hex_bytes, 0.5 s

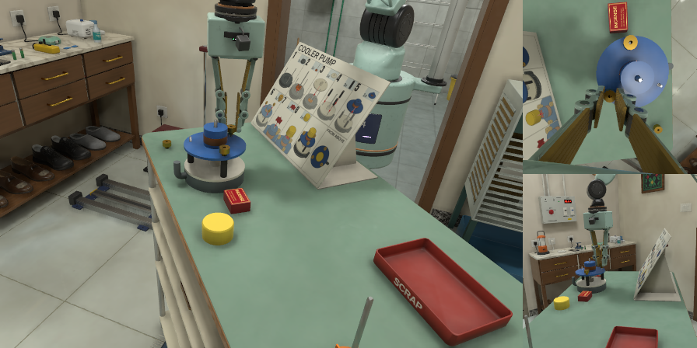R -45 363 869, 0 100 0, -99 0 -15, 22. Camera 499, 4 50 86, 100 -8 0

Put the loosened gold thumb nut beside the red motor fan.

7F580669F8027FE818FF9
